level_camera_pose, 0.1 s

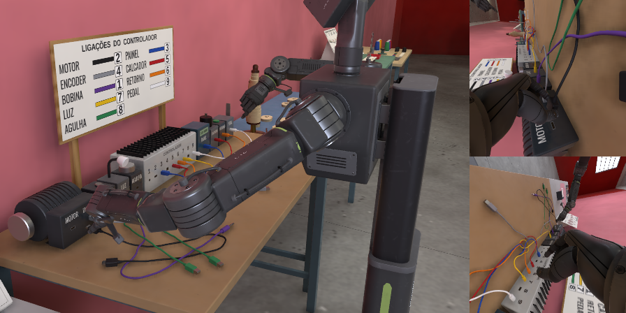R 46 428 1673, -55 81 18, -30 0 -95, 14, tips 12 21 104, 13 58 105, 6 36 62, -8 34 55, -18 33 50. L -342 597 1145, -64 71 30, -39 3 -92, 9, tips 13 -23 104, 14 -53 106, 5 -38 52, -8 -36 47, -18 -35 43. Base. Camera 652, 1 33 94, 100 -2 0
R512607668445581518470500405014t500500500i500500500m500500500r500500500l500500500 L414649536436571530461503408009t500500500i500500500m500500500r500500500l500500500 B500500500

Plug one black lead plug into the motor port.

Ri500499500l501500499 L412650536437572529461503408000t501486496i502514495
